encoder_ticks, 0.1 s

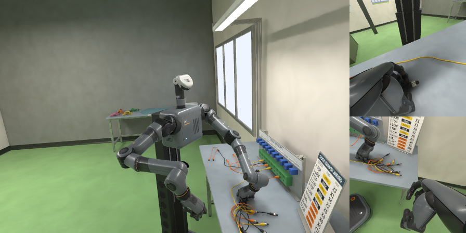R joints -14 71 10 107 91 -75 -7, 419 -451 194, -37 17 -91, 89 34 -30, 12, tips 17 26 108, 26 66 109, 6 44 75, -13 41 67. L joints 55 9 -73 49 83 -95 -93, 469 61 1, -3 45 -89, 87 45 20, 12, tips 17 -26 107, 26 -65 109, 6 -44 75, -13 -41 67. Torso joints 811. Base. Camera 946 -1154 849, -62 75 -22, 78 62 -9
1889,2861,2166,3260,3079,1194,1971,12,17,26,108,26,66,109,6,44,75,-13,41,67,2675,2147,1222,2608,2987,970,987,12,17,-26,107,26,-65,109,6,-44,75,-13,-41,67,811,0,0,2048

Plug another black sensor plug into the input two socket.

1893,2862,2163,3257,3079,1193,1971,12,17,26,107,26,66,109,6,43,74,-13,41,67,2674,2141,1218,2596,2984,977,985,14,18,-26,107,26,-69,111,6,-44,75,-13,-41,67,811,0,0,2048
